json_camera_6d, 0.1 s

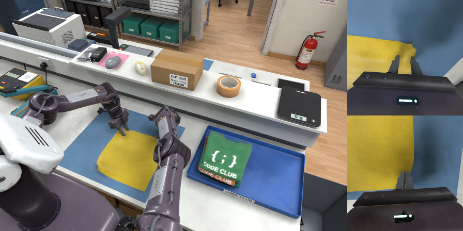R -65 137 1207, -26 59 76, 36 -68 64, 2. L -256 84 1262, 21 72 66, 34 -69 64, 29. Base. Camera 975, -1 -70 -72
{"right": {"position": [-0.065, 0.137, 1.207], "rotation": [-0.896, -0.443, 0.037, 0.360, -0.676, 0.643], "gripper": 0.002}, "left": {"position": [-0.256, 0.084, 1.262], "rotation": [-0.915, -0.092, 0.393, 0.344, -0.687, 0.640], "gripper": 0.029}, "base": [0.000, 0.000, 0.000]}

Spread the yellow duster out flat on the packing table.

{"right": {"position": [-0.065, 0.139, 1.208], "rotation": [-0.896, -0.442, 0.038, 0.359, -0.674, 0.645], "gripper": 0.005}, "left": {"position": [-0.256, 0.087, 1.264], "rotation": [-0.912, -0.097, 0.399, 0.352, -0.683, 0.639], "gripper": 0.024}, "base": [0.000, 0.000, 0.000]}
